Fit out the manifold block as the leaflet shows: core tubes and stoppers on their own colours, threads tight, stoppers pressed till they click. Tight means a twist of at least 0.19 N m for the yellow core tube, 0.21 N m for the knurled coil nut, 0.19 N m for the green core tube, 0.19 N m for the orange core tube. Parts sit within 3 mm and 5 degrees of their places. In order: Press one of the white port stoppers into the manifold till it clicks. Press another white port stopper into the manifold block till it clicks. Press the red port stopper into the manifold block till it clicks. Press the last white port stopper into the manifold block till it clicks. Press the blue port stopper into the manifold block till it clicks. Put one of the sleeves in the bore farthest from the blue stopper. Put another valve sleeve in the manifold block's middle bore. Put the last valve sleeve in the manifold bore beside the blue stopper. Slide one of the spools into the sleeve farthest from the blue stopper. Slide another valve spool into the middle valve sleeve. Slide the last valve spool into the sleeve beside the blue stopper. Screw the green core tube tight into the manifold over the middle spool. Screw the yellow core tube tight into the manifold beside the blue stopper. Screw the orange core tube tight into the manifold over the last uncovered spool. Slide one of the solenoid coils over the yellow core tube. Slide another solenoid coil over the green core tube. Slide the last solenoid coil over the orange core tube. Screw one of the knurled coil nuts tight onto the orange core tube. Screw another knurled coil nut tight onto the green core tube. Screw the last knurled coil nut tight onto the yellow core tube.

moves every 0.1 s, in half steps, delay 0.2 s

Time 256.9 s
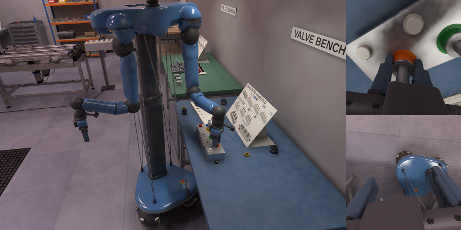C531 R364702526500600500460500592094e435666556 L562721524500600500556500583035e532665597

L500498500500504500500
hold
hold
L498498500500502500525
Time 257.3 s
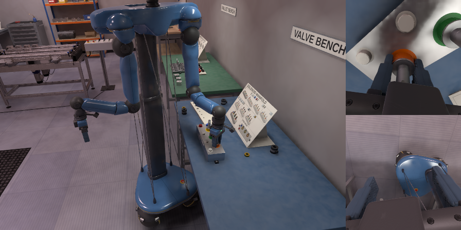C531 R364702526500600500460500592094e435666556 L563721523500600500566500575035e532665597

hold
hold
hold
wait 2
L502498500
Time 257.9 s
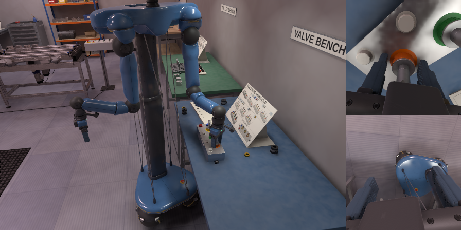C531 R364702526500600500460500592094e435666556 L562721523500600500566500575059e532665597

L502482500
L500464500
L500452500
L500446500
